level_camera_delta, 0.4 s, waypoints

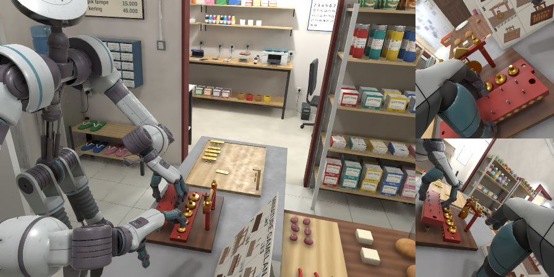R -107 626 670, 33 87 36, 58 -48 66, 119, tips 21 -14 152, 30 130 154, 6 130 154. L -125 682 946, 0 100 -1, -98 1 19, 52, tips 22 -22 153, 34 -94 155, 9 -94 154. Base. Camera 1620, 1 41 91, 100 -4 0

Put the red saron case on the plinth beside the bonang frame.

R500500500t500500500i500500500m500500500 L499514499499499500485t502472494i499515498m500514497 B500500500
